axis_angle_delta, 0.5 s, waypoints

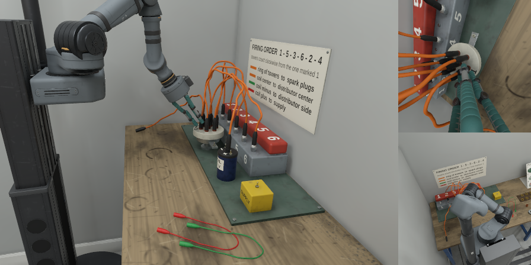R 514 39 138, 58 -4 -81, -47 -83 -29, 20. Base. Camera 174 -991 515, 29 88 -37, 95 -31 3

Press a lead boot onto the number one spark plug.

position: -0.6 0.1 0.4; rotation: 0.23 0.97 0.00 0.6; gripper: 3.5
base: 0.0 0.0 0.0
